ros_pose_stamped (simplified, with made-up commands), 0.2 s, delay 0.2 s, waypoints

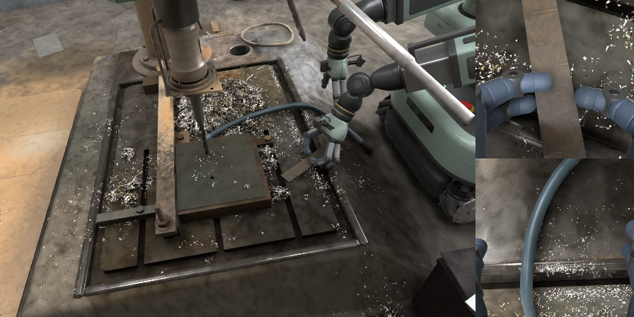R 464 -177 64, 0 0 -100, 0 100 0, 126, tips 0 -75 146, 12 74 147, -12 74 147. L 586 17 2, 55 21 -81, 30 -95 -5, 25, tips 0 25 128, 12 -10 131, -12 -23 130. Camera 834 674 730, -4 -70 -71, -99 15 -9
right_pose: {position: {x: 0.4640, y: -0.1765, z: 0.0636}, orientation: {x: 0.000, y: 1.000, z: 0.000, w: 0.000}}
right_gripper: {position: 0.1261}
right_thumb: {thumb_x: 0.0000, thumb_y: -0.0749, thumb_z: 0.1456}
right_index: {index_x: 0.0115, index_y: 0.0736, index_z: 0.1467}
right_middle: {middle_x: -0.0115, middle_y: 0.0736, middle_z: 0.1467}
left_pose: {position: {x: 0.5863, y: 0.0171, z: 0.0023}, orientation: {x: -0.941, y: -0.138, z: -0.303, w: 0.069}}
left_gripper: {position: 0.0251}
left_thumb: {thumb_x: 0.0000, thumb_y: 0.0253, thumb_z: 0.1283}
left_index: {index_x: 0.0115, index_y: -0.0104, index_z: 0.1305}
left_middle: {middle_x: -0.0115, middle_y: -0.0233, middle_z: 0.1305}

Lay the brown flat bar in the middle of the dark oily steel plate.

right_pose: {position: {x: 0.4640, y: -0.1765, z: 0.0635}, orientation: {x: 0.000, y: 1.000, z: 0.000, w: 0.000}}
left_pose: {position: {x: 0.5859, y: 0.0172, z: 0.0010}, orientation: {x: -0.941, y: -0.138, z: -0.302, w: 0.069}}
left_gripper: {position: 0.0138}
left_thumb: {thumb_x: 0.0000, thumb_y: 0.0163, thumb_z: 0.1262}
left_index: {index_x: 0.0115, index_y: -0.0035, index_z: 0.1276}
left_middle: {middle_x: -0.0115, middle_y: -0.0173, middle_z: 0.1285}
